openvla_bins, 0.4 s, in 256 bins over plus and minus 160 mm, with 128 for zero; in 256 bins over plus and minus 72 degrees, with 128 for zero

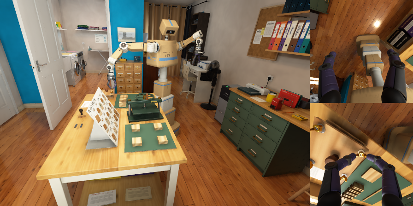R -489 -177 1714, -4 91 41, 73 -25 63, 25, tips 0 -21 145, 0 21 146. L 492 -481 1785, -5 91 42, -69 27 -67, 126, tips 0 75 146, 0 -74 147. Base. Camera 1464, 5 -91 -41

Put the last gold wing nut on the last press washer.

128 128 127 127 140 133 69 128 120 130 128 139 130 128 128 128 128 128 128 255 128 128 128 128 128 128 128 128 128
